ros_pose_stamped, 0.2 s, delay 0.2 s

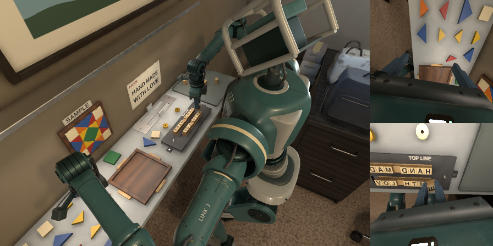R 333 -137 75, -7 -1 -100, 27 -96 -1, 17. L 335 484 163, 1 0 -100, 99 -16 1, 110. Base. Camera -19 585 802, 35 -59 -73, -87 -50 -1
right_pose: {position: {x: 0.3329, y: -0.1375, z: 0.0753}, orientation: {x: 0.990, y: 0.135, z: -0.036, w: 0.002}}
right_gripper: {position: 0.0170}
left_pose: {position: {x: 0.3352, y: 0.4841, z: 0.1634}, orientation: {x: 0.762, y: 0.648, z: 0.004, w: 0.002}}
left_gripper: {position: 0.1100}
base: {forward: 0.0000, left: 0.0000, turn_left: 0.000}

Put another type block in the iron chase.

right_pose: {position: {x: 0.3215, y: -0.0209, z: 0.0725}, orientation: {x: 0.837, y: 0.544, z: -0.043, w: -0.026}}
right_gripper: {position: 0.0090}
left_pose: {position: {x: 0.3352, y: 0.4841, z: 0.1642}, orientation: {x: 0.762, y: 0.648, z: 0.004, w: 0.002}}
base: {forward: -0.0001, left: 0.0000, turn_left: 0.000}
